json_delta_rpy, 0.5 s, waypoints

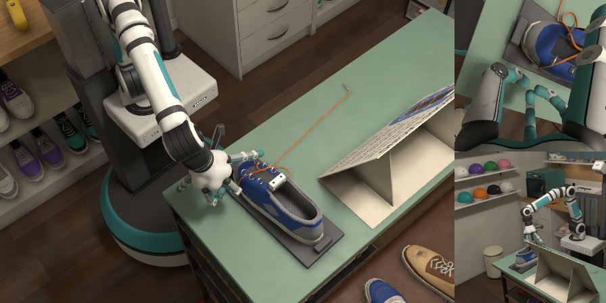R 546 -70 71, 7 29 -95, 90 -43 -7, 15, tips 0 -15 132, 113 -36 129, 8 12 133, -9 13 133, -113 -36 129. Base. Camera 1087 -420 1114, -48 33 -81, 66 75 -8

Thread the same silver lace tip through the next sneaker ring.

{"arm": {"position": {"x": 4.4, "y": 27.1, "z": -39.6}, "rotation": {"roll": -0.1, "pitch": 1.5, "yaw": -3.5}, "thumb": {"thumb_x": 0.0, "thumb_y": 0.0, "thumb_z": -0.1}, "index": {"index_x": 0.0, "index_y": 0.1, "index_z": 0.1}, "middle": {"middle_x": 0.0, "middle_y": 0.1, "middle_z": 0.0}, "ring": {"ring_x": 0.8, "ring_y": -0.2, "ring_z": -0.4}, "little": {"little_x": 0.1, "little_y": 0.0, "little_z": 0.1}}, "base": {"forward": 0.0, "left": 0.1, "turn_left": 0.0}}
